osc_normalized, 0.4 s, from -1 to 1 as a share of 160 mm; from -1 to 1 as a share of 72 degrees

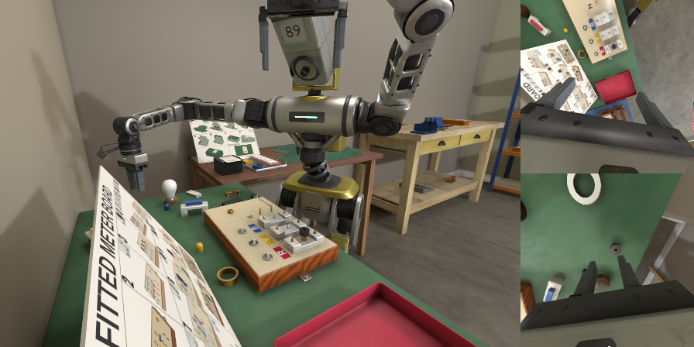R 399 -499 887, 0 0 -100, -6 -100 0, 38. L 449 111 1238, 0 1 -100, -42 91 1, 110. Base. Camera 895 288 1183, -82 -48 -29, -50 86 -2

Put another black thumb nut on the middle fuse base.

[0.004, -0.097, -0.158, 0.004, -0.001, 0.027, 0.31, 0.000, 0.000, 0.000, 0.000, 0.000, 0.000, -1.00, 0.000, 0.000, 0.000]
